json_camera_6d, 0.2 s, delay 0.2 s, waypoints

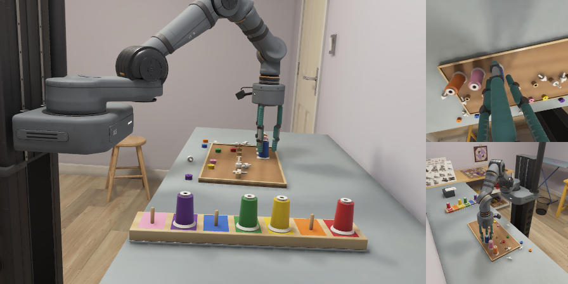R 165 13 1284, -4 97 23, 45 22 -87, 46. Base. Camera 335, 5 -97 -22
{"arm": {"position": [0.165, 0.013, 1.284], "rotation": [0.892, -0.065, 0.448, 0.450, 0.220, -0.865], "gripper": 0.046}, "base": [0.000, 0.000, 0.000]}

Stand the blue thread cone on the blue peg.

{"arm": {"position": [0.165, 0.013, 1.283], "rotation": [0.892, -0.067, 0.447, 0.451, 0.208, -0.868], "gripper": 0.026}, "base": [0.000, 0.001, 0.000]}
